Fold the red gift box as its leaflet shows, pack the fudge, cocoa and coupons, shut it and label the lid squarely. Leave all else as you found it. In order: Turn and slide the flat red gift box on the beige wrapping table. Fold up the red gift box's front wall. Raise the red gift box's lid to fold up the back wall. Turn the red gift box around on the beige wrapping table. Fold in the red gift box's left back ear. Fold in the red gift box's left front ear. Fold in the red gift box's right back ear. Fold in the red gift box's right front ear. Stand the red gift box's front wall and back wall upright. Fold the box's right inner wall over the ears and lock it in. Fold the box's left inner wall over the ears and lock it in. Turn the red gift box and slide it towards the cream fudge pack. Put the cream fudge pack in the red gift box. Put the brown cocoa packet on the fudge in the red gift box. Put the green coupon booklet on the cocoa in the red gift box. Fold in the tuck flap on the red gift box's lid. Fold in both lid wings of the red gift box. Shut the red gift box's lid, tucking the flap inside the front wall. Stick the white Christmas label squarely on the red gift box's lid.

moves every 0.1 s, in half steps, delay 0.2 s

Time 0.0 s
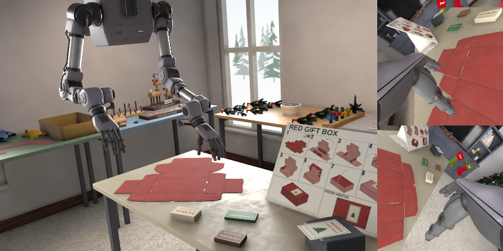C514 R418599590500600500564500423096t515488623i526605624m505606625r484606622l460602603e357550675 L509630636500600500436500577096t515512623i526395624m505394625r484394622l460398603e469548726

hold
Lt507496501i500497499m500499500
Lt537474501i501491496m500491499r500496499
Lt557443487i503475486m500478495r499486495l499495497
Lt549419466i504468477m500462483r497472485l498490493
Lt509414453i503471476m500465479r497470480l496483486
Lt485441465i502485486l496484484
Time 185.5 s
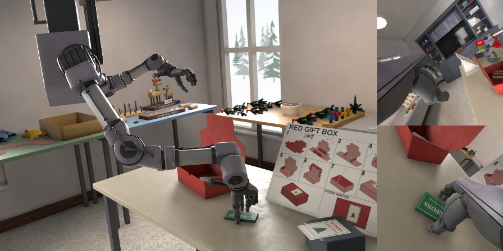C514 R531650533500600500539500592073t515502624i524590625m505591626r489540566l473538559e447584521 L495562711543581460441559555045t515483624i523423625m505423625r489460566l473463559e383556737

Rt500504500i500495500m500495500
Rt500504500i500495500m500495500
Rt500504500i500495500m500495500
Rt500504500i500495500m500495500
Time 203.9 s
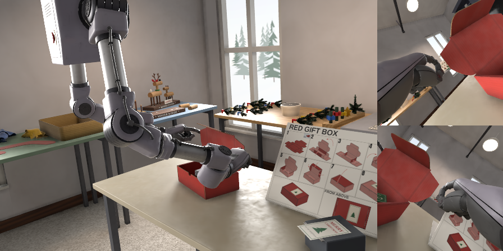C514 R541621565543570557542428555000t533578595i526610621m505540564r489538559l473536554e455558494 L493622664571571503429571497000t533422595i526390621m505460564r489463558l473464555e380562633

R496502499
hold
hold
hold
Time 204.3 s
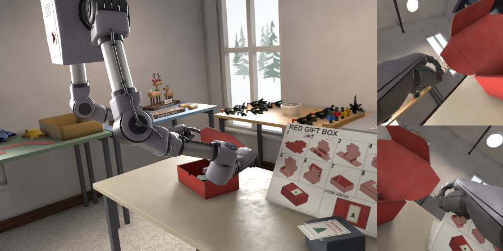C514 R543622567543571556543429556000t533578595i526610621m505540564r489538559l473536554e455559495 L493622664571571503429571497000t533422595i526390621m505460564r489463558l473464555e380562633

R500500498 L500500500
L500500502
R498502500
R498502500
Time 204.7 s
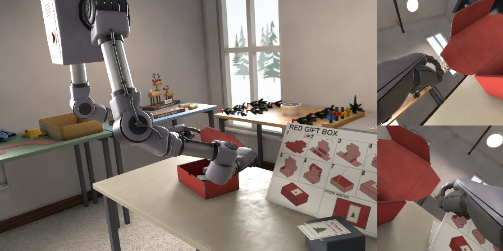C514 R544622567543571556543429556000t533578595i526610621m505540564r489538559l473536554e455559495 L493621664571571503429571497000t533422595i526390621m505460564r489463558l473464555e381562633

hold
hold
R490498517 L508500483
R480498531 L512500466
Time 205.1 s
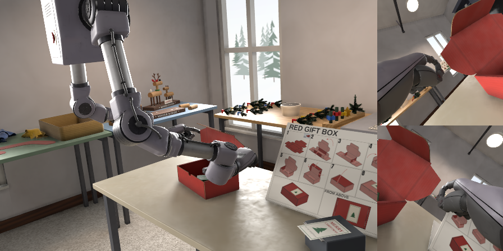C514 R543622567543571556543429556000t533578595i526610621m505540564r489538559l473536554e455559495 L493621664571571503429571497000t533422595i526390621m505460564r489463558l473464555e381562634

R473498524 L501500464
R469500506 L486500472
R456500500 L475500465i500501501
R444500504 L470502454i500499500
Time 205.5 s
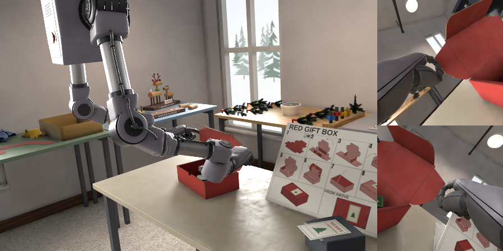C514 R539621571543571556544429556000t533578595i526609621m505540564r489538559l473536554e450560497 L493621658571571503430571497000t533422595i526391621m505460564r489463558l473464555e379563628

R433500511498498498500 L472502439
R434500519i500502500 L479500434i500498499
R460502516498500498500 L490500457t500500499
R487500506i500501500 L498500484i500498500
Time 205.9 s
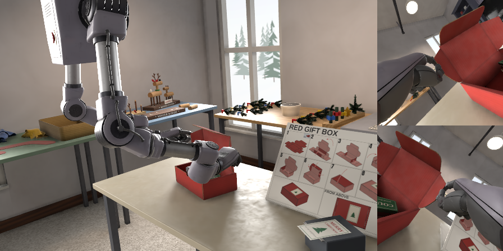C514 R526621573543571556544429556000t533578595i526610621m505540564r489538559l473536554e440560495 L487622647571570503430571496000t533422595i526391621m505460564r489463558l473464555e373562619

Ri500501499
Li500499500
R496502503i500501500 L499502494i500499499
R478500515i500499500 L496502472i500498499
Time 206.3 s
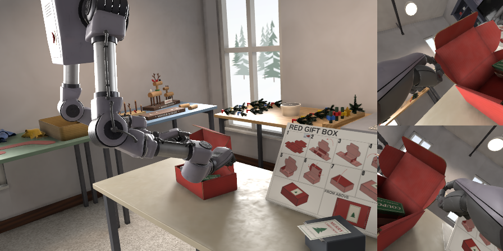C514 R524621573543571556544429556000t533578595i527611621m505540564r489538559l473536554e438560495 L487621645571570503430571497000t533422594i527388621m505460564r489463558l473464555e373562618

R458500530500498500500i500499500 L497500450500498500500i500499500
R460500544 L510500442i500501500
R478500543 L522500457i500499499
R506498501 L505498503
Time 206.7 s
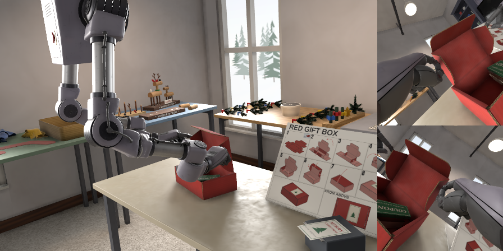C514 R518622578543571556543429556000t533578595i526609621m505540564r489538559l473536554e432560499 L487622637571571503430571495000t533422594i526390622m505460564r489463558l473464555e373561610

R527500448 L473500552
R538504424 L460502574i500499500
R547502427i500501500 L466500579
R547498431 L468498579i500501500
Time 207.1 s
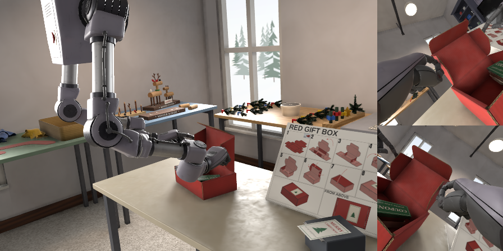C514 R521621574543571556543429556000t533578595i526610621m505540564r489538559l473536554e434560497 L485622641571571503430571496000t533422594i527389621m505460564r489463558l473464555e372561613

R541498432i500499500 L465500571i500501500
R522500457i500499500 L475502542
L492500515
hold
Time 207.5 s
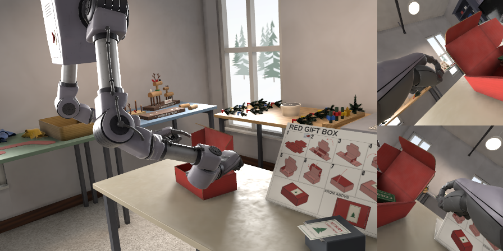C514 R530621559542571556543429556000t533578595i526610621m505540564r489538559l473536554e446556485 L478622657571570503430571496000t533422594i526390621m505460564r489463558l473464555e365559630

hold
hold
hold
hold
R500502502
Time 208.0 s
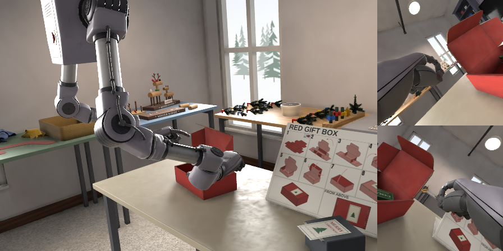C514 R530621559543571556543429556000t533578595i526610621m505540564r489538559l473536554e446556485 L478622657571570503430571496000t533422594i526390621m505460564r489463558l473464555e365559630

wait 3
Lt500500501
Lt500507508i500501501m500501504
Lt497527523i500502502m500501521r500499502
Lt490564531i499505503m500474552r500499504l500499501
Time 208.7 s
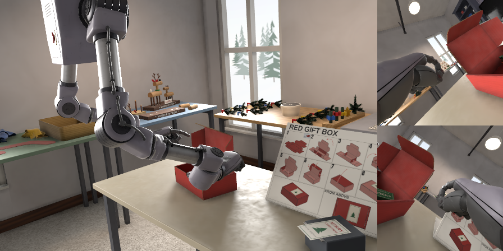C514 R530622559543571556543429556000t533578595i526610621m505540564r489538559l473536554e446556485 L478622657571570503430571496000t533422595i526390621m505460564r489463558l473464555e365559630

Lt487574521m500441554r500498506l500499503
Lt486560506m500442535r500498506l500499504
Lt491533496m500463508l500499504
Lt495514496m500482499
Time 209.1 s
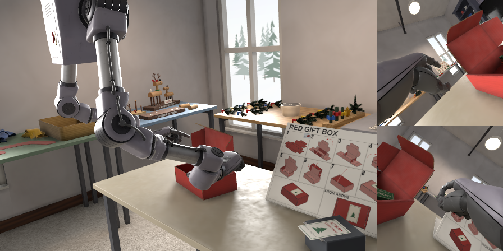C514 R530622559543571556543429556000t533578595i526610621m505540564r489538559l473536554e446556485 L478622657571570503430571496066t522490627i526394624m505422623r489461563l473463557e365559630

Lm500490499
hold
hold
Lt500501500
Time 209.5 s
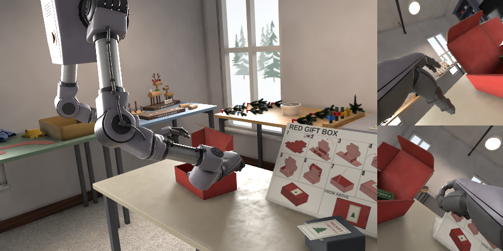C514 R530622559543571556543429556000t533578595i526610621m505540564r489538559l473536554e446556485 L478622657571570503430571496096t515511623i526395624m505394625r489460566l473462560e365559630

hold
Rt500499500
Rt500490511i500499501m500498507
Rt496465527i500498502m500502528r500500502l500500501
Rt490438530i499494503m500527553r500501504l500500502
Rt487433519i499495503m500560551r500502506l500501504
